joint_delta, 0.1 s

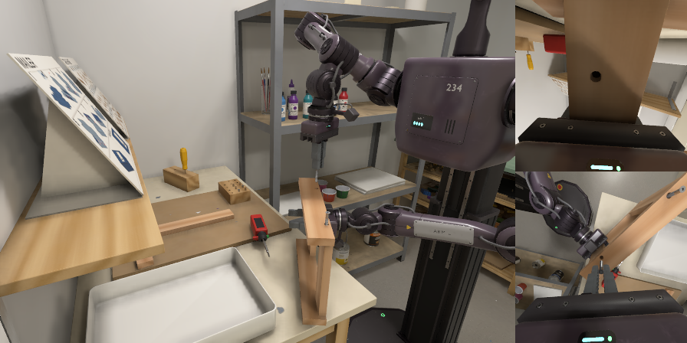R joints 132 31 -118 116 -70 30 61, 415 -117 309, -1 0 -100, 94 34 -1, 8. L joints 6 7 -69 86 39 1 11, 461 -160 129, 86 -50 0, 50 86 1, 59. Torso joints 787. Base. Camera 890 482 574, -41 -84 -36, -90 44 -1

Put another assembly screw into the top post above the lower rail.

R484495497505508478510492 L501500496489503506492490 B500500500
